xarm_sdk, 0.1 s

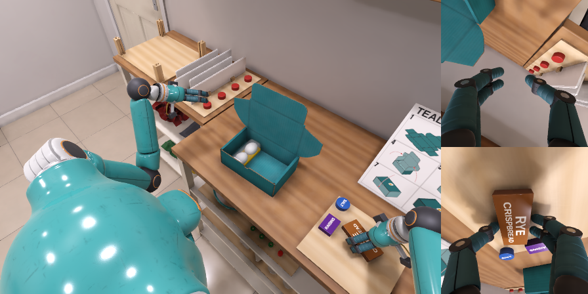R 504 -358 888, 10 25 -96, -92 38 0, 52, tips 0 -34 145, 12 36 147, -12 33 147. L 517 315 1030, 82 -24 -52, -5 88 -48, 36, tips 0 27 145, 12 -25 147, -12 -26 147. Base. Camera 35 -282 1646, 45 47 -76, 69 -72 -4
right.set_servo_cartesian([504.2, -358.1, 888.4, 179.9, 15.4, -112.6])
right.set_gripper_position(348)
right.move_thumb(0.0, -34.0, 145.3)
right.move_index(11.5, 36.1, 146.6)
right.move_middle(-11.5, 33.5, 146.6)
left.set_servo_cartesian([517.0, 314.6, 1030.3, -137.2, 45.1, -143.7])
left.set_gripper_position(240)
left.move_thumb(0.0, 27.0, 145.0)
left.move_index(11.5, -25.5, 146.8)
left.move_middle(-11.5, -26.1, 146.6)
base.move(0.0, 0.0, 0.0)

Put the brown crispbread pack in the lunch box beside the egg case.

right.set_servo_cartesian([504.4, -358.4, 888.5, 180.1, 15.5, -112.6])
right.set_gripper_position(288)
right.move_thumb(0.0, -29.1, 145.3)
right.move_index(11.5, 31.0, 146.6)
right.move_middle(-11.5, 28.5, 146.6)
left.set_servo_cartesian([517.1, 314.6, 1030.3, -137.2, 45.1, -143.7])
left.set_gripper_position(242)
left.move_thumb(0.0, 27.7, 145.0)
left.move_index(11.5, -25.5, 146.4)
left.move_middle(-11.5, -25.8, 146.5)
base.move(-0.2, 0.1, 0.0)
